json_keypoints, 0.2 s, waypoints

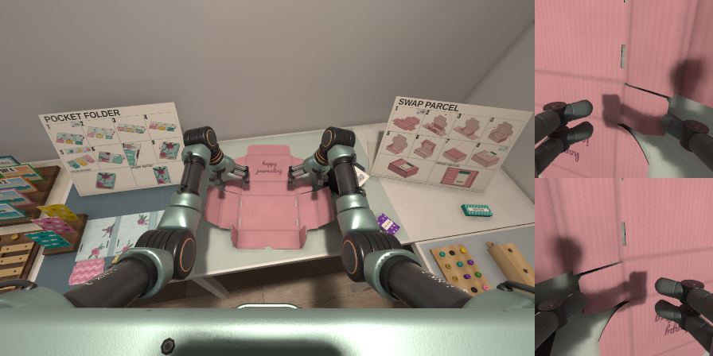R 566 -126 855, 1 31 -95, 1 95 31, 64, tips 0 -44 137, 12 37 137, -12 37 136. L 567 118 854, 0 -31 -95, 0 95 -31, 63, tips 0 44 137, 12 -37 136, -12 -37 137. Base. Head 0 56. Camera 125 0 1545, 56 0 -83, 0 -100 0
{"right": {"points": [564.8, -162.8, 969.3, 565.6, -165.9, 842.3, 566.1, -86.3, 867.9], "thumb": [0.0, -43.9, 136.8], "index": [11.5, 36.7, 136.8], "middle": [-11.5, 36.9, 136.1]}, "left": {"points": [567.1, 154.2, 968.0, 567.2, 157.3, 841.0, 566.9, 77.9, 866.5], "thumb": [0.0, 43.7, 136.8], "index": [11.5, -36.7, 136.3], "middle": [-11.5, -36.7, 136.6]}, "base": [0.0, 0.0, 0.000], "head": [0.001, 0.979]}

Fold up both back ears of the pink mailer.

{"right": {"points": [564.7, -150.2, 980.6, 565.4, -141.7, 855.5, 565.8, -73.5, 881.4], "thumb": [0.0, -32.9, 134.8], "index": [11.5, 37.2, 136.2], "middle": [-11.5, 36.8, 136.2]}, "left": {"points": [565.9, 140.6, 980.3, 565.9, 132.2, 855.1, 565.7, 63.9, 881.0], "thumb": [0.0, 32.7, 134.8], "index": [11.5, -36.9, 135.8], "middle": [-11.5, -36.8, 135.9]}}
